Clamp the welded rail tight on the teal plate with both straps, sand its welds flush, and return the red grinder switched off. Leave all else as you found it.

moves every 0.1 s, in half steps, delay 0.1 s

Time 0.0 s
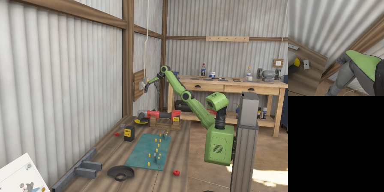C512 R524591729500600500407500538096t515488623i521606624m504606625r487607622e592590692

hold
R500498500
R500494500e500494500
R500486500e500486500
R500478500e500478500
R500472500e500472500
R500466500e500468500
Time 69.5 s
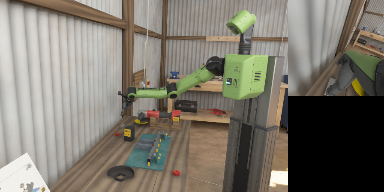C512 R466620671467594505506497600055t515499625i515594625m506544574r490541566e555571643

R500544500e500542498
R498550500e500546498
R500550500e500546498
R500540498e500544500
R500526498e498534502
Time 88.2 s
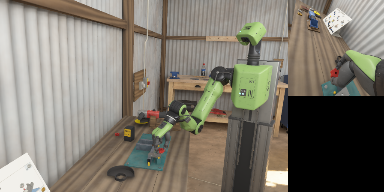C512 R521620510500600500413500451013t515528624i515566625m506545563r490543556e579610575

B541498440
R501498503 B534498453
B523499467
R502498498 B511500484
B502500491
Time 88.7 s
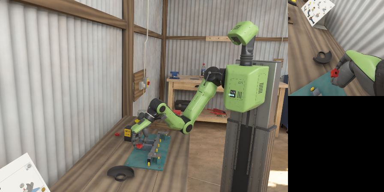C512 R498620524501600500405501467013t515528624i515566625m506545563r490543556e565610577

R504496501500498502500 B499500484
R502498500 B499500478
R500500502500500500500 B500500484
R498502500
R500500498
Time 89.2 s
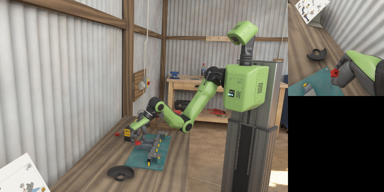C512 R496620532500600500404500471013t515528624i515566625m506545563r490543556e565610581

hold
hold
hold
hold
hold
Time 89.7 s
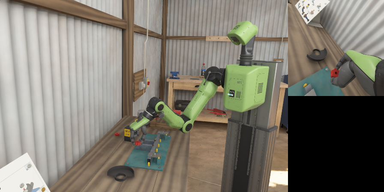C512 R496620531500600500404500471013t515528624i515566625m506545563r490543556e565610581

R523496497500494500500
R545494495500488502500
R564494492500484502500
R574498491500480502500
R572514491500480500500
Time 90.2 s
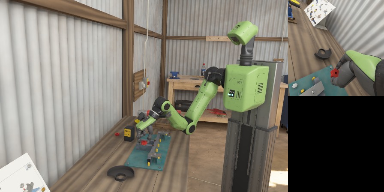C512 R506619530499600500407499463013t515528624i515566625m506545563r490543556e570613581

R562532493500484498500
R543536495500488498500
R527532496500492498500
R513520496
R504508499
